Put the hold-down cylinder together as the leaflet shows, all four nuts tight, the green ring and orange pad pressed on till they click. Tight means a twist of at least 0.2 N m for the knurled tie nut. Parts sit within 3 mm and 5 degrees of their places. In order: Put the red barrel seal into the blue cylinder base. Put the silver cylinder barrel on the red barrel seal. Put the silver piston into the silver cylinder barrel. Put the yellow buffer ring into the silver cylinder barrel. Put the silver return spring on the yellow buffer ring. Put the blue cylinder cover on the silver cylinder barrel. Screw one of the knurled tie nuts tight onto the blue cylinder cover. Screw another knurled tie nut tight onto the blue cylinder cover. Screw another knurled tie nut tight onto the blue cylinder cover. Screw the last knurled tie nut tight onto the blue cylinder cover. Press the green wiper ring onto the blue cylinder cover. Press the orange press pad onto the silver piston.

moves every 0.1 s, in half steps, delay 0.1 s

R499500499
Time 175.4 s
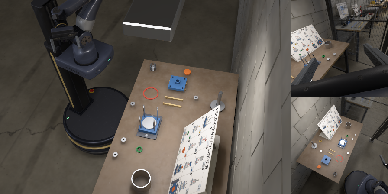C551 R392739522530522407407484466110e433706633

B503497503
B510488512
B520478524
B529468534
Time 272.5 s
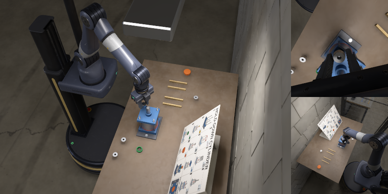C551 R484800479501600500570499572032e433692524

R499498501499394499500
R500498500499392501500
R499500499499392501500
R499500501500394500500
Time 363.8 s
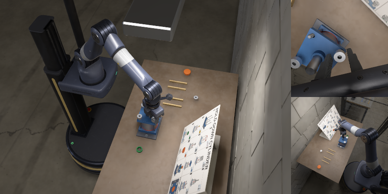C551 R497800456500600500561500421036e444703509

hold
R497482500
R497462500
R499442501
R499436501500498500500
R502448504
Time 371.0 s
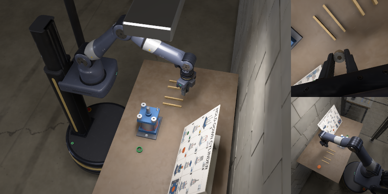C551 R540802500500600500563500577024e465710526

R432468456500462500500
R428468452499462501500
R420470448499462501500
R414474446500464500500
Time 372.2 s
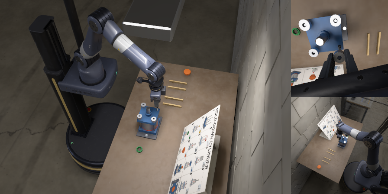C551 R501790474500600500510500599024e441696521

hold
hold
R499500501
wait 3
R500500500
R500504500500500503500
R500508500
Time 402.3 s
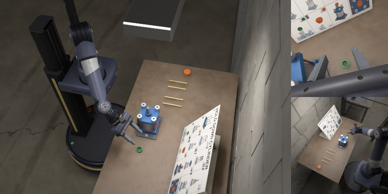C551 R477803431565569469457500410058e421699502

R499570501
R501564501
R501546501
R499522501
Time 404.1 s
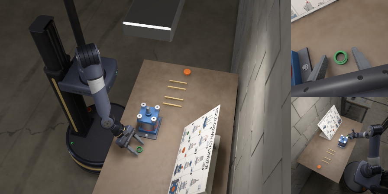C551 R479831432565569469457500410058e428715485

hold
R500498500501502501461
hold
R499498501500500500500
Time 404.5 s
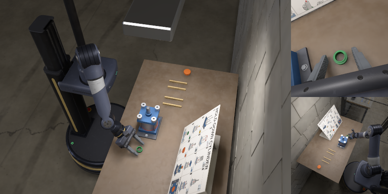C551 R479831431564570469456500410053e428715485

hold
hold
hold
hold
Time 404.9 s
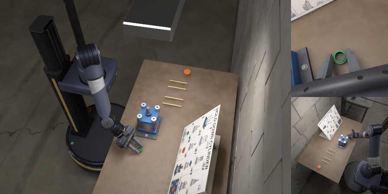C551 R479831431564570469456500410032e428715485

hold
R501486501
R501470501
R499454501
R499440501
R500422503
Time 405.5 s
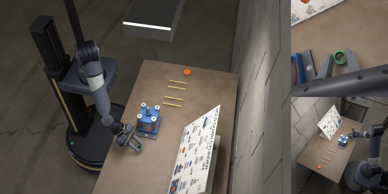C551 R479826431565570469456500410031e427711488

R502408504
R503404508
R507410519500498500500
R514418539500496500500
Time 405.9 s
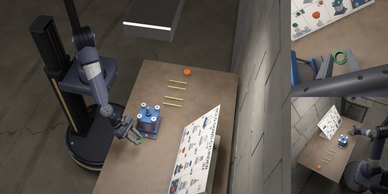C551 R479807432564570469456500410031e423701500

R520426555500494500500
R525436568499490501500
R529442579500488500500
R529454585501488501500
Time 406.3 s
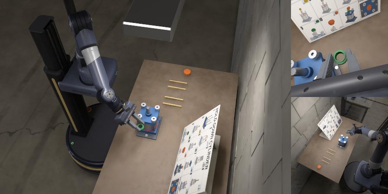C551 R483791443565570471460499408031e420692515

R531464586501486501500
R527478578500486500500
R521492561500488500500
R514500542
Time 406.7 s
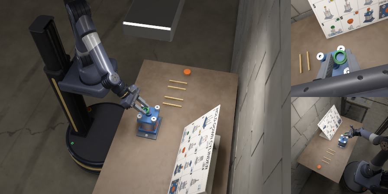C551 R489783461567571477469499405031e417687529

R509504524501496499500
R503504508
R500502503500498500500
hold
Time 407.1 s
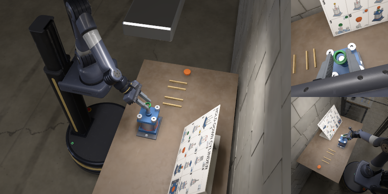C551 R491784467568570480472500404031e417686531

hold
hold
R499504499
R500508497
R501512499
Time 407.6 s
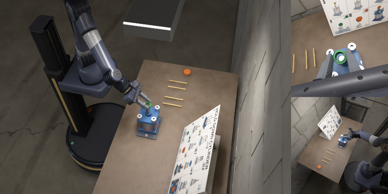C551 R491785467568570480473499404031e417686531

R500510500
R499510501
R499510501
R500512500
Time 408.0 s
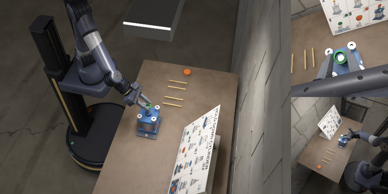C551 R491787467568570480473499404031e418687529

R500512500
R500510500
R499510501
R499510501
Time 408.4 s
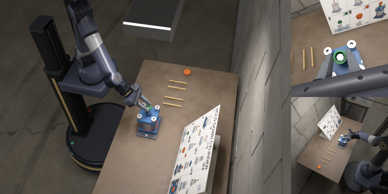C551 R491789467568570480473499404031e419687528

R499510499
R499510499
R500510500
R500510500
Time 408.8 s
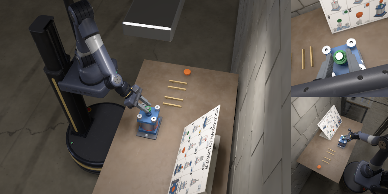C551 R491792467568570480473499404031e420688526

R499510501
R499512501
R500512500
R500512500
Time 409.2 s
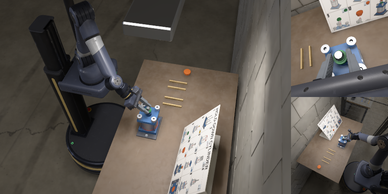C551 R491794467568570480473499404031e421689524

R499510501
R499510501
R500510500
R499510499
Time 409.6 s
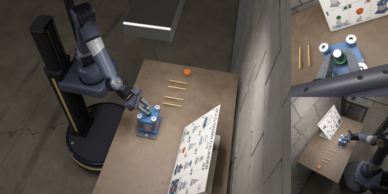C551 R491797467568570480473499404031e422690523

R499510501
R499514501
R499518501
hold
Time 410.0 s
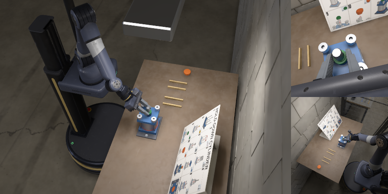C551 R491797467569569480473499404031e423690521

hold
R499506501502500504500
R499498501
R499496501
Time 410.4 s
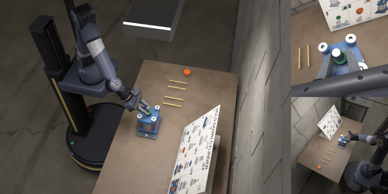C551 R491798467569570480473500404031e423690521

hold
R499496501500500500500
hold
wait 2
R499498501500500500511
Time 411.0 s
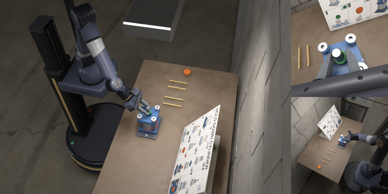C551 R491798467568571480472500404031e423690522

hold
R499500501
hold
hold
hold
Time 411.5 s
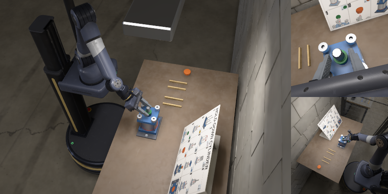C551 R491798467568571480473500404042e423690522

R500484500
R500466500
R499448501
R499440501
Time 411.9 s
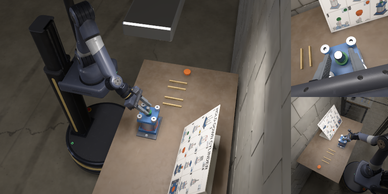C551 R491793467568571480472500404042e421689524

R502454504
R508474509500496500528
R520486529500490500500
R534492552501486499500
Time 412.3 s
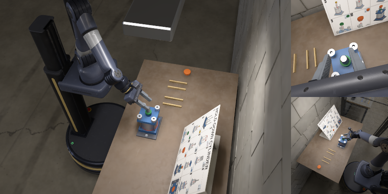C551 R493784469568571482475500403048e417686531

R549502575501478499500
R556512587499474499500
R560520593499472499500
R558524594500472500500
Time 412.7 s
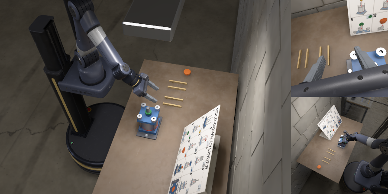C551 R502785483571570491488499401070e419686534

R558528594501472499500
R560530593501472499500
R557532590501474499500
R557532590501474499500
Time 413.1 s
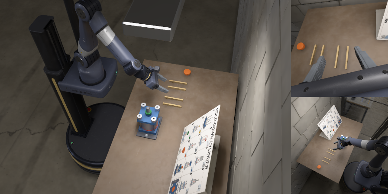C551 R516792506571570508511499401070e427688533

R557532590500474500500
R556534587500476500500
R555536589501476499500
R555538589501476499500
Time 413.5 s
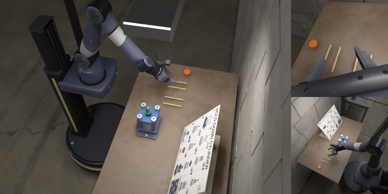C551 R527798523569570519527499404070e439692534

R555540589501478499500
R553540585501480499500
R553542585501480499500
R552542580501482499500
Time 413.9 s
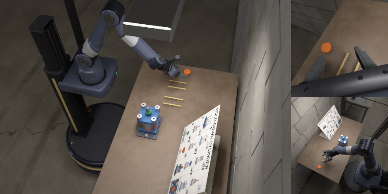C551 R540808545564570532544500410070e453698537

R547540574500484500500
R539536561500486500500
R530530548501490499500
R521522534501494499500
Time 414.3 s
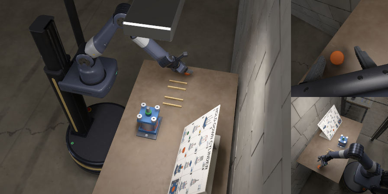C551 R550817560560570539555500416070e465707542

R510510516
R502502504
hold
hold
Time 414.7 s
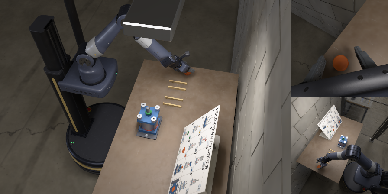C551 R552819564560569540556500417070e469710544

hold
hold
hold
R497498497
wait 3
R495508503
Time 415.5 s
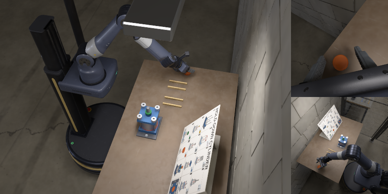C551 R552819563560569540556500417070e469710544

R490520505
R489530504
R490532505
R495530503
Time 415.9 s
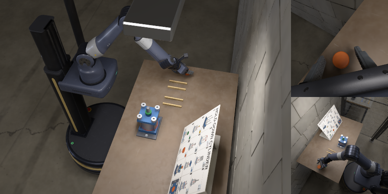C551 R551824564560569540556500417070e471712544

R497526500
R499518499
R499514499
hold
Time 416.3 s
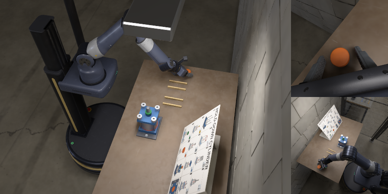C551 R551830564560569540556500417070e474715544

hold
R497498500
R497498500500500500460
hold
hold
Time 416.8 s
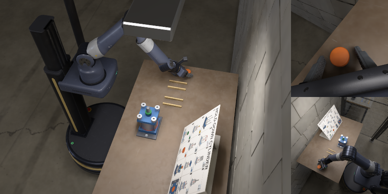C551 R550830565560569540556500417069e475716544

hold
hold
hold
hold
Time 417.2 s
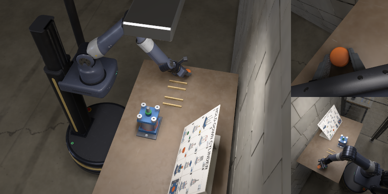C551 R551830565560569540556500417042e475716544

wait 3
R499484499
R497466497
R494446495
R489430485500502500500
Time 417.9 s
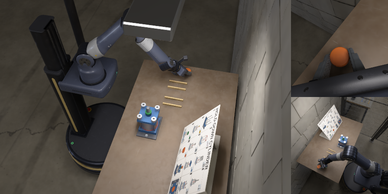C551 R550827564560569540556500417042e473714544

R477420466500506500500
R465422445500510500500
R457430430500514500500
R453440424500516500500
